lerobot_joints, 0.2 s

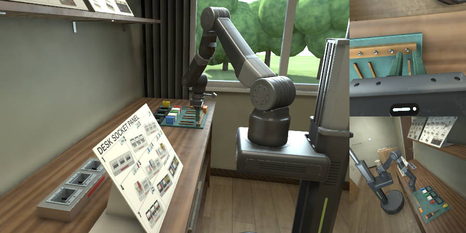R joints 48 60 80 0 40 -48, 381 -447 51, 1 0 -100, 0 100 0, 20. Torso joints 520. Base. Camera 213 969 541, 20 -93 -32, -98 -21 0
{"j1.pos": 47.6, "j2.pos": 59.6, "j3.pos": 79.5, "j4.pos": 0.1, "j5.pos": 40.5, "j6.pos": -47.8, "grip.pos": 18, "t1.pos": 519.7, "forward.pos": 0.0, "left.pos": 0.0, "turn_left.pos": 0.0}

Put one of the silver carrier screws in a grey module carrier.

{"j1.pos": 47.6, "j2.pos": 60.8, "j3.pos": 79.1, "j4.pos": 0.2, "j5.pos": 39.7, "j6.pos": -47.8, "grip.pos": 18, "t1.pos": 519.7, "forward.pos": 0.0, "left.pos": 0.0, "turn_left.pos": 0.0}
